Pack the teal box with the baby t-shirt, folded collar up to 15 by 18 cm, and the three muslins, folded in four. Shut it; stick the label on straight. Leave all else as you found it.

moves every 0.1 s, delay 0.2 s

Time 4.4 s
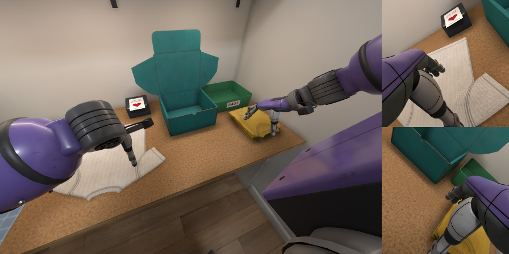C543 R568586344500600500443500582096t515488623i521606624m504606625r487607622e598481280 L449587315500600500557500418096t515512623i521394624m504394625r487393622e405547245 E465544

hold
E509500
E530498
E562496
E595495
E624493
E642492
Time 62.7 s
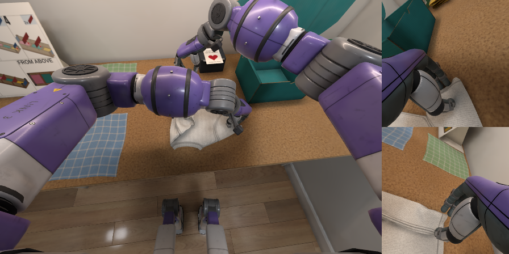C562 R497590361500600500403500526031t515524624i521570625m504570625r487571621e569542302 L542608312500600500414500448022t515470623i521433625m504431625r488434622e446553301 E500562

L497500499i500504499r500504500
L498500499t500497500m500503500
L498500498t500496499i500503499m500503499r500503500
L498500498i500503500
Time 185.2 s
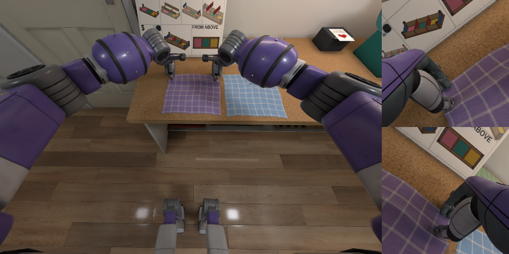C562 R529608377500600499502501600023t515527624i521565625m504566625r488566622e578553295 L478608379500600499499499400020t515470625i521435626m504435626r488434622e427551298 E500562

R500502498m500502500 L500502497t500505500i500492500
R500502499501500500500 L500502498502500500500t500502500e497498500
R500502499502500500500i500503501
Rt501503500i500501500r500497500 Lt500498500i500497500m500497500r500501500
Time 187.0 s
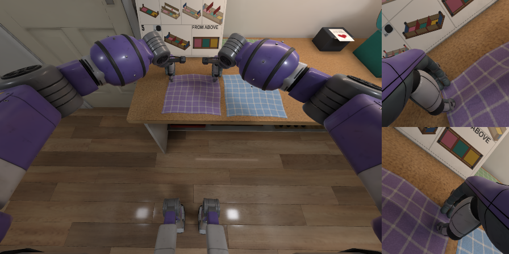C562 R529608376500600502501498600018t516533623i520567625m504566625r488563622e579554294 L478608378500600501499501400026t515473624i521432625m504432625r488430622e426551297 E500562

Rt500494502 Lt500498500i500502500r500506500
Rt500494502i500499501m500500501 Lt501491499i500505499m500502500r500506500
Lt501485497i500508498m500504499r500506500
Rt500493501 Lt501488497i500507498
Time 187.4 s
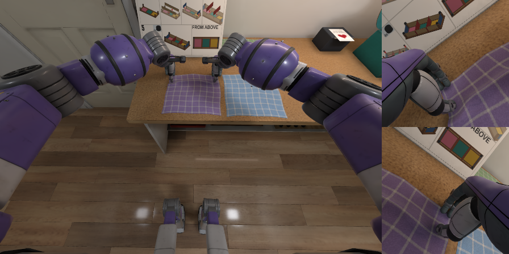C562 R529608376500600501502499600021t515531624i521567625m504567625r487567622e579554295 L478608378500600501499501400027t515475624i521433626m504432625r488433622e426551297 E500562

Rt500493501 L500502501t500495498i500503499r500503500
Ri500499500m500499500r500499500 Lt500501500i500501500m500502500
R500503500i500498500 Lt500503501i500500501r500501500
Lt499505502i500497501m500500501r500497500
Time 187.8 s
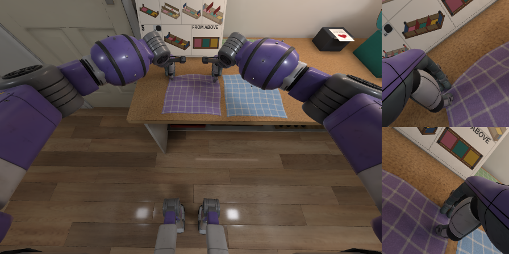C562 R529608376500600501502499600023t515529624i521567626m504566626r487567622e579554294 L478608378500600501499501400010t516462622i521439624m504435624r488439622e426551297 E500562

Rt499495501 L500501501t499507502i500495501m500498501r500495500
Rt500497501i500498500m500498500r500498500 Lt499505502i500496501m500500501r500497500
R500503500t500502499i500497499r500495500
Rt501508498i500494498m500497499r500493500 Lt500504501
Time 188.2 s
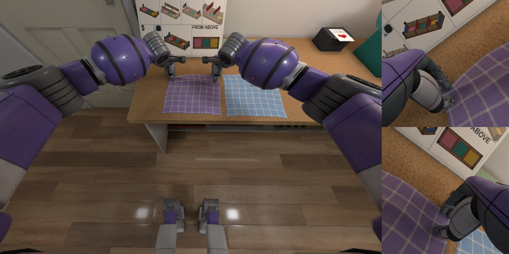C562 R529608377500600501502499600023t515528624i521565626m504565625r488566622e579554295 L478608378500600501499501400014t515467623i521439625m504436625r488437622e426551298 E500562

Rt501513497i500492498m500496499r500494500 Lt500504501i500498501
Rm500497499
Lt500504501m500499500
Rt500501500m500498500r500498500 Lt500502501i501500500m500501500r500501500
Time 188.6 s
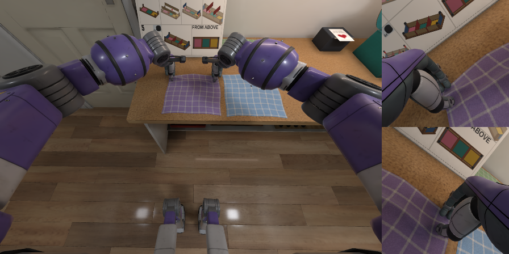C562 R529608376500600501501499600012t516534623i521559624m504563625r487560622e579554295 L478608378500600501499501400017t515468624i521437625m504437625r488436622e426551298 E500562

R500501501t500499500 L500502501t500501501
Rt500498501i500500501m500499500r500498500 Lt500499500i500502500m500501500r500503500
Rt499497501i500501501 Lt501494498i499505499m500502499r500506500
Rt499497501r500499500 Lt501493498r500506500
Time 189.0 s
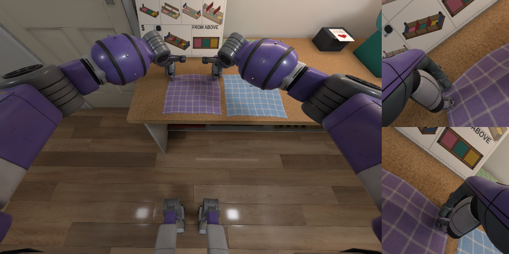C562 R529608377500600501501499600005t516538622i521557624m504560624r488557622e579554295 L478608378500600501499501400017t515469625i522437625m504437625r488437622e426551298 E500562

Rr500499500 Lt501495499
Rt500498501m500500501 L499502501t500499500i500501500
Rt500497501i500502501 Lt500502500i500499500
Rr500499500 Lt500502501m500500501
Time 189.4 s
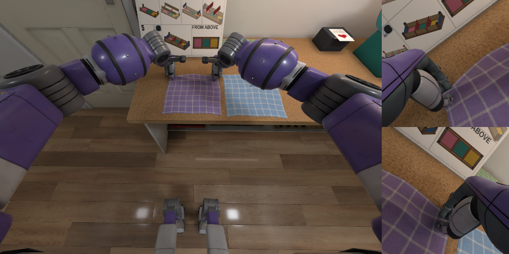C562 R529608377500600501501499600007t516536623i521557624m504560625r488555622e579554295 L478608378500600501499501400009t516464623i521441625m504439624r488443622e426551298 E500562

Lr500501500
Lt499502501
Ri500501500 Lt499502500
Lt500497499i500503500m500501500
Ri500502500r500503500 L499502499t500494498i500504499m500502499
Rt499498501i500503501r500506500 Lt500492498i500505499
R500502499m500501500r500506500 Lt500495499r500501500
Ri500501500m500499500r500502500 Lm500501500
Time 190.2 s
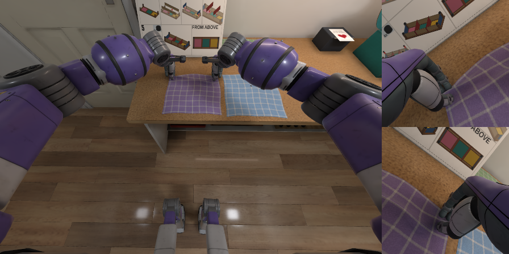C562 R529608377500600501501499600008t516535623i521558625m504559625r488555622e579554295 L478608378500600501499501400006t516462623i521442625m504440625r488444622e426551298 E500562

Rt500501500i500499500r500496500 Lt501495499i500505499m500502500
R501502499t500506498i500496499m500497499r500494500 L500501499t501494498m500503500r500501500
Rt501511497i500493498m500497499
Rt501512496i500493497m500497498 Lt500496499r500502500
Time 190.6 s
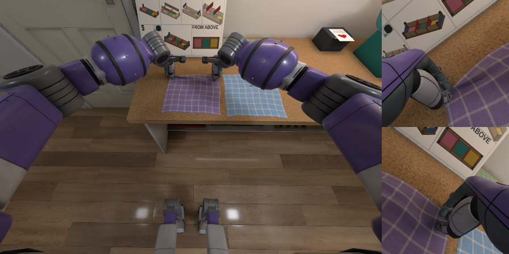C562 R529608377500600501501499600008t515536624i521559625m504559625r487559622e579554295 L478608378500600501499501400000t516458622i521444624m504442624r488445622e426551298 E500562

Rt501508497m500498499r500499500 Lt500499500i500504499
Ri500495499m500498500r500499500 L500502499i500503499
R500501499t501506498 Lt500495498i500506498m500501500r500501500
Lt501492497i499507497m500502499
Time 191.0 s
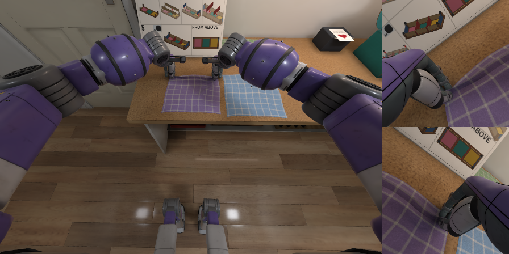C562 R529608376500600501501499600000t516542622i521556624m504556624r488554622e579554295 L478608378500600501499501400000t516458622i521444625m504444624r488447622e426551298 E500562

R500502499t501507498i499494498r500499500 L500502499
Rt501508498m500498500 Li499507498
R500502499r500499500 L500502498
Ri500493498m500498499r500499500
Rt501508497m500498499r500498500 Lt501492497
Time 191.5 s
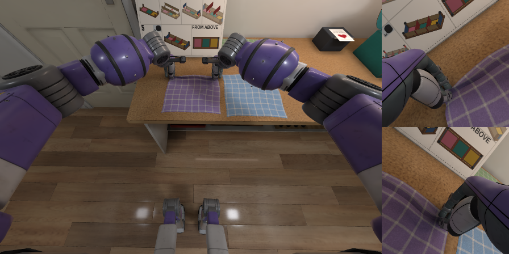C562 R529608376500600501501499600000t515542622i521556625m504555624r488553622e579554294 L478608378500600501499501400000t516457622i520443625m504445623r488448622e426551297 E500562

R501502499 L499502499i500508497
Ri499492497m500498499
Rt501508497
hold
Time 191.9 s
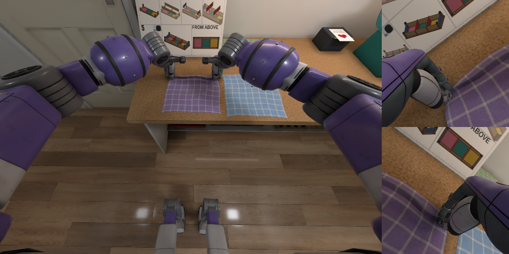C562 R529608376500600501501499600000t515543622i521556625m504555624r488551622e579554294 L478608377500600501499501400000t516457622i521444625m504446623r488448622e426551297 E500562

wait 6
R500500499 L500499499
R500497498 L500496498
R500493498 L500493498m500501500
R500489498 L500490497
R500489497 L500490496
R500490496 L500490495r500501500
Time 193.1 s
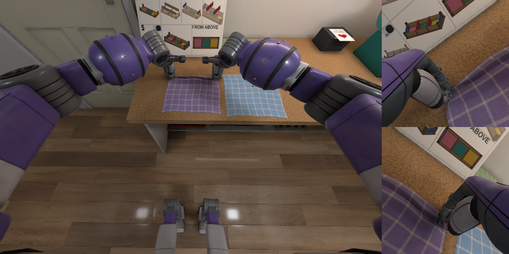C562 R529607375500600501501499600000t515543622i521556625m504554624r488551622e580554294 L478607377500600501499501400000t516457622i521444625m504446623r488448622e425550297 E500562

R500490494e507493499 L500491494
R500491494 L500491494
R499493494 L500493495
R499496496 L500496496
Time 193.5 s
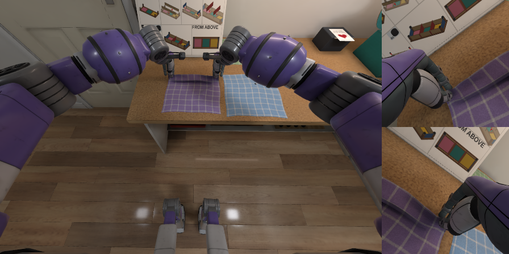C562 R529602373500600501502499600000t515543622i521556625m504554624r488551622e582552294 L478602374500600501499501400000t516457622i521444625m504446624r488448622e423549297 E500562

R501498498
hold
R500500500 L500500500
hold
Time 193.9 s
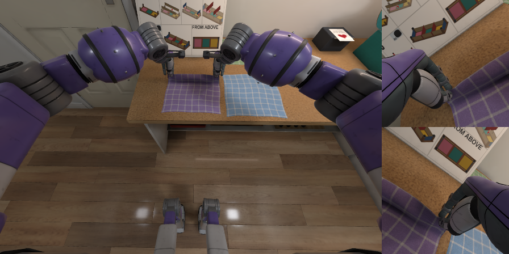C562 R529600371500600501501499600000t515543622i521556625m504554624r488551622e584551294 L477600373500600501499501400000t516457622i521444625m504446624r488449622e421548296 E500562

hold
hold
R500497495502499500500 L500497495502501500500
R499493490504498500500 L499493490504502500500
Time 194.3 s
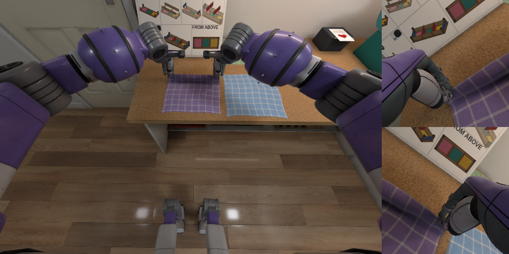C562 R529600371500600501501499600000t515543622i521556625m504554624r488551622e584551294 L477600373500600501499501400000t516457622i521444625m504446624r488449622e421548296 E500562

R499489484505497500500 L499489485505503500500
R499488481506497500500 L499488481506503500500
R500489480508497499500 L498488480508503500500
R500489479510496499500 L498488479510504501500e479499487
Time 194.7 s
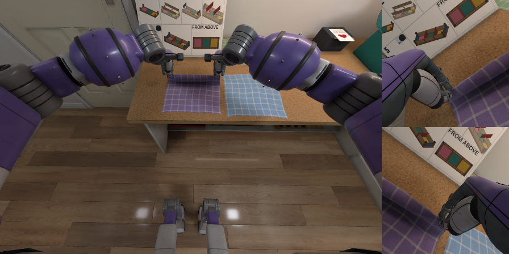C562 R529597367500600507498493600000t515543622i521556625m504554624r488551622e588551291 L477597368500600507495507400000t516457622i521444625m504446624r488449622e417548294 E500562

R499490479511496499500 L498490479512504501500e481500487
R499492478512497499500 L499492478513503501500e481503485
R499495478513497499500 L499496478513503500500
R499499479513497499500 L499499479513503500500
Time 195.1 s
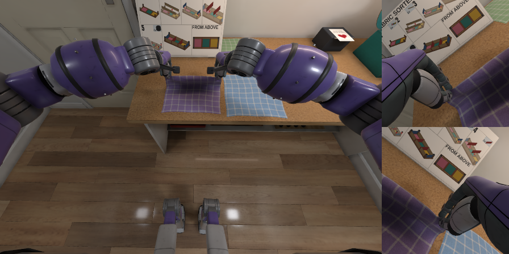C562 R529592359501597522493478597000t515543622i521556625m504554624r488551622e595552286 L476592360500597523490523403000t516457622i521444625m504446624r488449622e409548289 E500562

R499505479513498499500 L498505479513502501500
R499509480513498499500e508512484 L498508480513501501500
R499512481514498499500e507513484 L499511481513501500500
R499513481514499499500 L499513481513502500500
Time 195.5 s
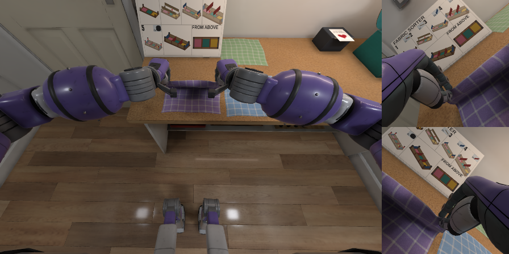C562 R528592350501591541489459591000t515543622i521556625m504554624r488551622e600556279 L476592352500591541487541410000t516457622i521444625m504446624r488449622e402553282 E500562

R499514481513499499500 L499514481513501501500
R499514482512500500500 L499514482513501500500
R499516483512500500500 L499517483512500500500e499516486
R499518484512500500500 L499518484511500500500e501515488
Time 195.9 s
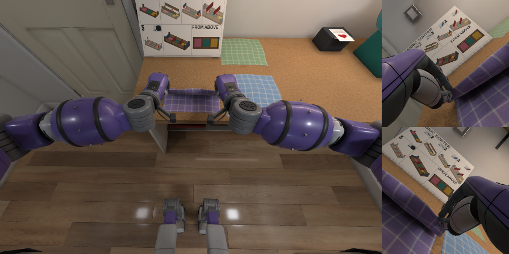C562 R528597343501581558487443581000t515543622i521556625m504554624r488551622e602562272 L476597344501582558485557419000t516457622i521444625m504446624r488449622e400560275 E500562

R499516487509500500500 L500515487509500500500
R499511491507500500500 L500511491507500500500
R500505496 L500506496
hold
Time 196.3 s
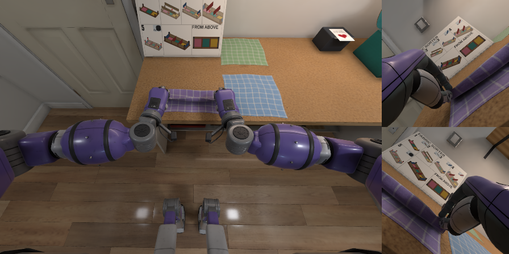C562 R527603337501572569488431572000t515543622i521556625m504554624r488551622e602569265 L475603339501572569485569429000t516457622i521444625m504446624r488449622e400566269 E500562

L500500500
hold
R500501500
R500503499501500500500 L500502499501500500500
R500504497502500500500 L500504497502500500500
R500503498t501504498i500495498m501500500r500502500 L500504498t500496498i500505498m500499500r500498500
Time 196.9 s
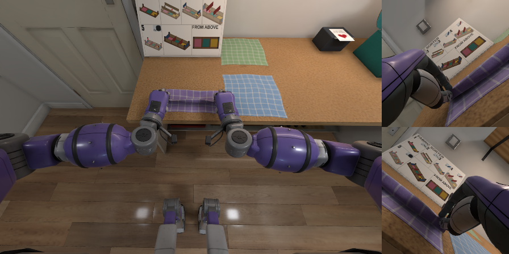C562 R527604336501571571487430570000t515543622i521556625m504554624r488551622e602570264 L475604338501571570485570430000t516457622i521444625m504446624r488449622e400568268 E500562

R500500501t501497501i500500499m500503501r500506500 L500500501501500500500t500503501i500500499m500496501r500494500
Rt500489502i500506500m500508501r500508499 L501498502t499511502i500494501m500492502r500491500
R499498502t500491502i500504501m500505501r500507500 L501497502t499510502i500495500m500495501
R499498502t500488501i500509501m500508500r500510500 L501498502t500511502i500492501m500493501r500491500
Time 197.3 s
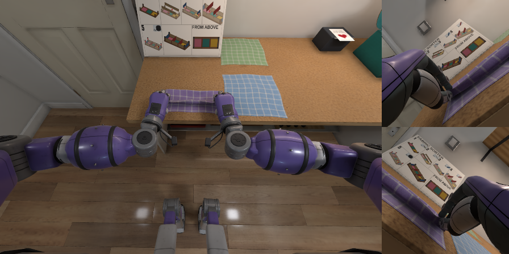C562 R527605336501569572487429569000t515542622i521556625m504555624r488553622e601571264 L475605337501570572485571431000t516458622i521444625m504445624r488446622e400569267 E500562

R500498502t500493500m500505500 L500498502t500506500m500495500
R500499501i500504500 Lt500504500
Rt500499500
hold
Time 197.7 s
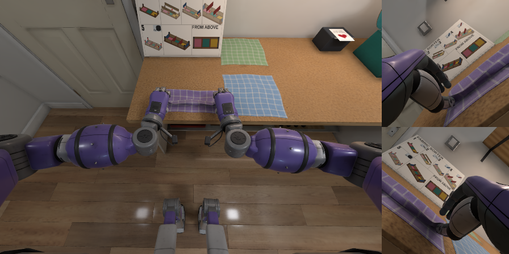C562 R527604337501569572487429569019t515529624i521564625m504564625r488564621e601571264 L476604338501569572485571431019t515470625i521436625m504436625r488436622e400568268 E500562

hold
hold
R500500501496500500500 L500500501496500500500
R500499501492500500500 L500499501492500500500
R500498502489500500500e503489508 L500498502489500500500
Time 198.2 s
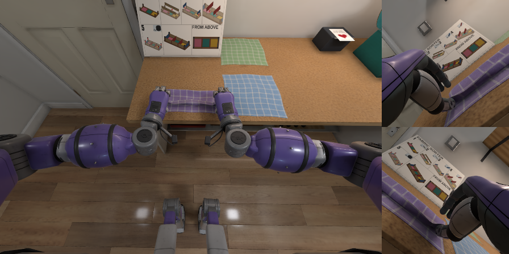C562 R527604337501570572487429569022t515528624i521565625m504565625r488566621e601571264 L475604338501570572485571431022t515472624i521435626m504435625r488434622e400568268 E500562

R500498502487500500500 L500499502486500500500
R500499502485500500500 L500499502485500500500
R500500502484500500500 L500499502485500501500e499487511
R500499502485500500500 L500499502485500501500
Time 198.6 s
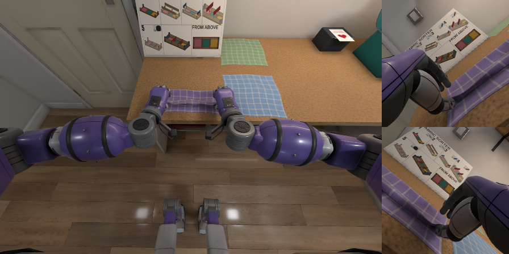C562 R527604337501581559487442580022t515528624i521565625m504565625r488566621e602568267 L476604339501581558485558420022t515472624i521435626m504435625r488434622e400565270 E500562

R500499502485500500500 L500500502485500500500
R500499502485500501500 L500500502485500500500
R500500501485500501500e499487512 L500500502485500500500
R500501501485500500500 L500501501485500500500
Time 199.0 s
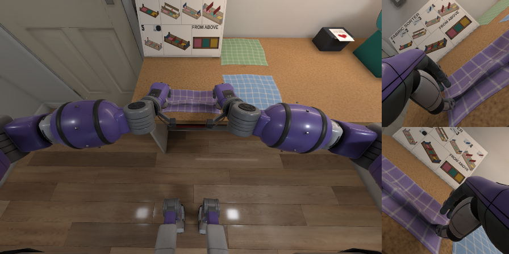C562 R527605337501592539487461591022t515528624i521565625m504565625r488566621e602563271 L475605339500592539485539409022t515472624i521435626m504435625r488434622e399560274 E500562

R500502500485500500500 L500502500485500500500e503487511
R500501499485500500500 L500501500485500500500
R500500499486500500500 L500500499486500500500
R500500496490500500500 L500500495490500500500
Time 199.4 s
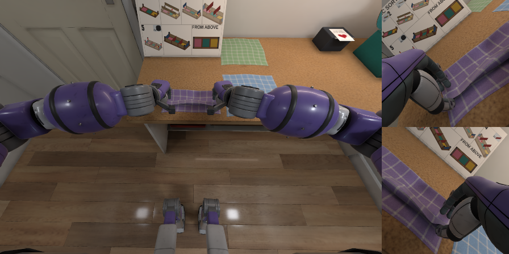C562 R527605337500598519488481597022t515528624i521565625m504565625r488566621e601559276 L476605338500598519485519403022t515472624i521435626m504435625r488434622e400555278 E500562

R500500493495500500500 L500500493495500500500
R500500489497500500500 L499500489496500500500
R500500487497500500500 L499500486496500500500
R499500484496500501500 L499500484497500500500
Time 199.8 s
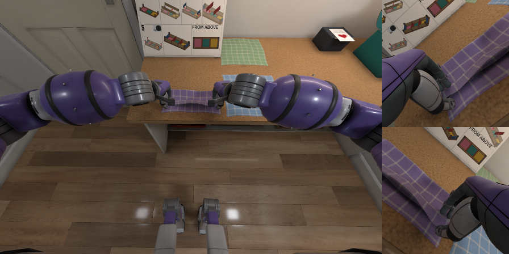C562 R527605334500600506488494599022t515528624i521565625m504565625r488566621e601556278 L476605336500600506485506401022t515472624i521435626m504435625r488434622e401553280 E500562

R500500483496500500500 L500500483497500501500
R500500485 L500499485
R500499489498500500500 L499498489498500500500
R501493493 L499494494
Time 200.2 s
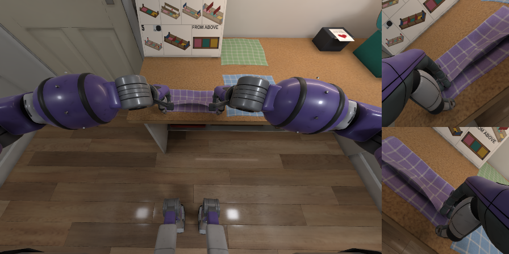C562 R527605327500600501488499599022t515528624i521565625m504565625r488566621e602557277 L475605329500600501485501401022t515472624i521435626m504435625r488434622e400553279 E500562

R502487497e504491501 L498488497
R503481499e505488502 L497482499
R505479500500499500500e506487501 L496478500
R506478503500498500500 L495478502500502500500
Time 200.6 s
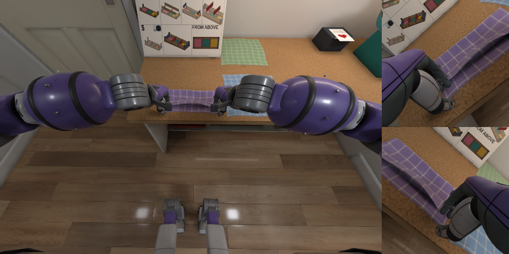C562 R528602325500600500487500599022t515528624i521565625m504565625r488566621e603555276 L475602326500600500485500401022t515472624i521435626m504435625r488434622e398552278 E500562

R507479506500498500500 L494479505e494483501
R508479510500498500500 L493479509500503500500e494484500
R509480513500497500500 L491480512e495487499
R510481516500497500500 L490482515500502500500
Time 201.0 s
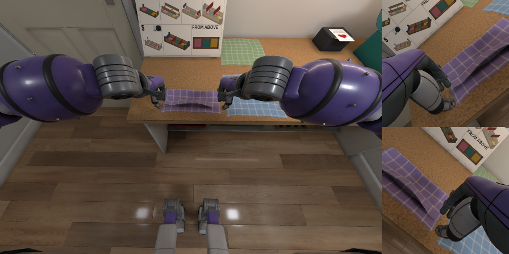C562 R530592326500600500485500599022t515528624i521565625m504565625r488566621e606550276 L472592327500600500482500402022t515472624i521435626m504435625r488434622e396546278 E500562

R511483518500498500500 L490483517500503500500
R510487516500498500500 L491487516
R507492512 L493491511500501500500
R503496506 L496495506
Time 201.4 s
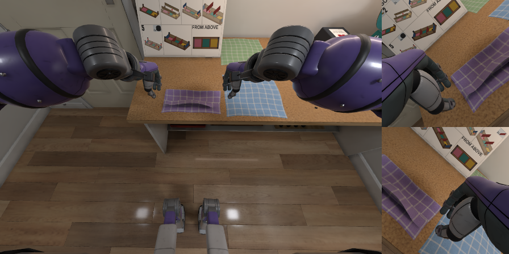C562 R535585333500600500482500598022t515528624i521565625m504565625r488566621e608545276 L468585334500600500479500402022t515472624i521435626m504435625r488434622e394541278 E500562

R501498502
hold
hold
hold
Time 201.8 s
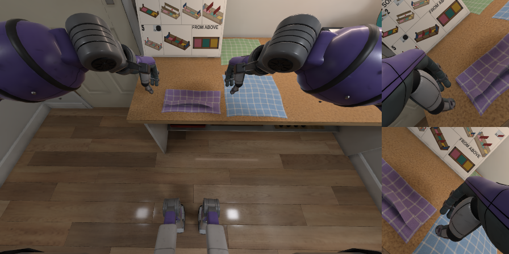C562 R536583335500600500481500598022t515528624i521565625m504565625r488566621e608544276 L467583336500600500478500402022t515472624i521435626m504435625r488434622e393540278 E500562

hold
R496505502500502500500t500501500i500499500r500496500 L505505503500498500500t500498500i500502500m500501500r500504500
R492510505500504500500t500505499i500497499m500499500 L509509506500496500500t501495499i500503499
R489516508500506500500t500502500i500497500m500498500r500499500 L512514508500494500500t500498500i500503500m500502500r500502500
R488518508500508500500t500502500m500499500r500499500 L514517509500492500500t500498500m500501500r500501500
R488520507500509500500t500506498i500496499m500498499 L514519509500492500500t500494498i500504499m500502499
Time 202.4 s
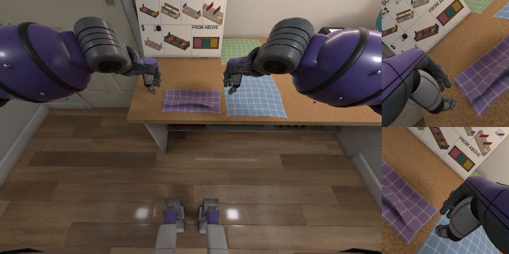C562 R534585336500600500483500599020t515530624i521564625m504565625r488563621e606545278 L469585337500600500481500402019t515470624i521437625m504435625r488437622e396541280 E500562

R488520507500509500500t500499500i500499500m500500501 L512520508500492500500t500499500i500501500m500501500
R488521506500508500500t500503499i500497499m500499500 L511521507500492500500t500496499i500503499m500502500e515510510
R489522505500506500500t500497502i500501501e487510507 L509522506500493500500t500502502i500499501m500501501
R491522504t500501500i500499500 L508522505t500499500i500501500m500501500
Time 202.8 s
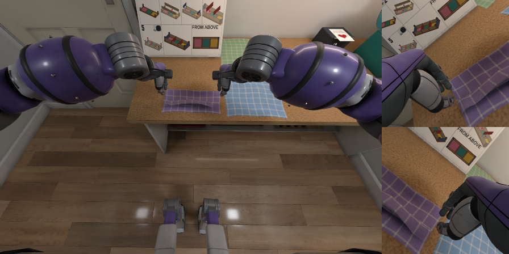C562 R529593339500600500496500600012t515534623i521560625m504563625r488562621e599551282 L474593341500600500492500400012t515465623i521440625m504437625r488438622e403547285 E500562

R492521503501501500500t501506498i500496499m500497499 L506522503t500502501i500498501
R494519502t500500501i500501500m500499500 L505519502i500499500
R496514501t500498501 L502513502
R498508500 L501508501t500501500
